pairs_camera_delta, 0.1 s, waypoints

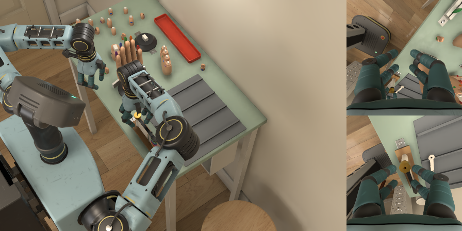R -117 9 1599, 3 60 80, 96 -23 14, 30, tips 19 -23 131, 19 23 131, -19 23 131, -19 -23 131. L -272 -119 1643, 1 53 85, 35 -80 49, 23, tips 19 20 131, 19 -20 131, -19 -20 131, -19 19 131. Base. Camera 2227, -1 -53 -85

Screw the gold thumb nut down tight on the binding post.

R: position x=+14 y=-12 z=+7 rotation rx=-0.4 ry=-34.5 rz=-54.8 grip=+1 thumb thumb_x=+0 thumb_y=-1 thumb_z=+0 index index_x=+0 index_y=+0 index_z=+0 middle middle_x=+0 middle_y=-1 middle_z=+0 ring ring_x=+0 ring_y=+0 ring_z=+0 | L: position x=+0 y=+0 z=+1 rotation rx=+0.0 ry=+0.2 rz=+0.4 thumb thumb_x=+0 thumb_y=+0 thumb_z=+0 index index_x=+0 index_y=+0 index_z=+0 middle middle_x=+0 middle_y=+1 middle_z=+0 ring ring_x=+0 ring_y=+0 ring_z=+0 | base forward=+0 left=+0 turn_left=+0.0
